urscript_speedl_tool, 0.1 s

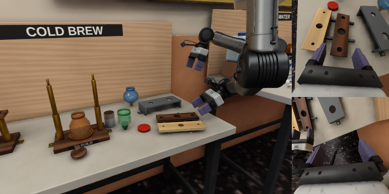R 261 171 948, -33 94 -8, -21 1 98, 94. L 235 324 732, -85 53 -8, -10 1 100, 74. Camera 386, -1 34 94, 100 3 0

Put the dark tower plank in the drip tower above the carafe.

speedl(in_tool([0.000, 0.000, 0.000, 0.00, 0.00, 0.00]), a=5) # right
rq_move(0) # right
speedl(in_tool([-0.030, -0.002, 0.044, 0.00, 0.00, 0.00]), a=5) # left
rq_move(55) # left
